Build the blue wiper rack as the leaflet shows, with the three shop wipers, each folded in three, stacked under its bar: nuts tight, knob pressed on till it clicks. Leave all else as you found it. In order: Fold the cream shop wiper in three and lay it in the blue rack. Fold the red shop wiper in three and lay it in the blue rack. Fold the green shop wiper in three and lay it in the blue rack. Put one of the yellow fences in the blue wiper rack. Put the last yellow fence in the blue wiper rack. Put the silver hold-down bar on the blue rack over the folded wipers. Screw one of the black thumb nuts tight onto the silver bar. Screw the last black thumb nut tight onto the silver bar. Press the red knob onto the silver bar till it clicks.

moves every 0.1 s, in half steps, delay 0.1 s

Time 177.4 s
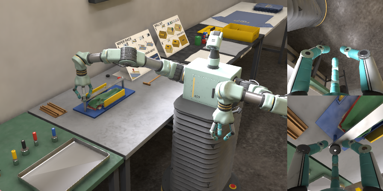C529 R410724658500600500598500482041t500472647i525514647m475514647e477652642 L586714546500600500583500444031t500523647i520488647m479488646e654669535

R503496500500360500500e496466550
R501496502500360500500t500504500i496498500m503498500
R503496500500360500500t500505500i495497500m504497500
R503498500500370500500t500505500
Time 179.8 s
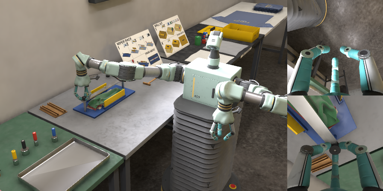C529 R410724658500600500474500404023t500480646i517509646m483510645e475670632 L586714546500600500583500444031t500523647i520488647m479488646e654669535

R501496502500636500500e489548498
R501496502500632500500e491538501
R502496503498634501500
R502496503498636501500
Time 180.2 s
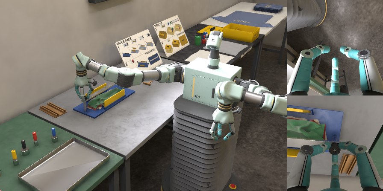C529 R410724657500600500410500457023t500479646i516509646m482509645e473678631 L586714545500600500583500444031t500523647i520488647m479488646e653669535

R502496503500640500500
R502496503500640500500
R502496503500642500500
R502496503500642500500
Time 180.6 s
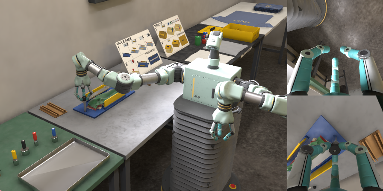C529 R410724658500600500409500542023t500480646i516509646m482510645e471687632 L586714545500600500583500444031t500523647i520488647m479488646e654669535

R502496503500640500500
R504496502500638500500t500508496i489496495m509493495
R504496502500600500500t500504498i495498498m504497498
R504496502498552501500t500499500i501500500m499500500
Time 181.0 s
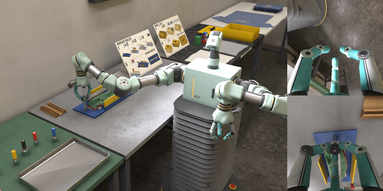C529 R410725658500600500475500597023t500480646i516509646m482510645e469695636 L586714546500600500583500444031t500523647i520488647m479488646e654669535

Rt500498500i502501500m498501500
Rt500497500i502502500m497501500
Rt500496500i503502500m496502500
Rt500495500i506504500
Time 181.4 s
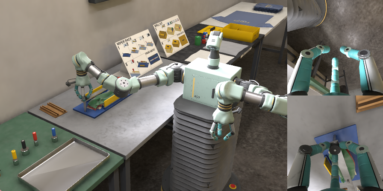C529 R410724658500600500488500599029t500477646i519510646m480511645e469696636 L586714546500600500583500444031t500523647i520488647m479488646e654669535

Rm497503501
R503496500500496500500m498502501
R503496500500460500500t500499501m498502501e503488493
R503496500500414500500
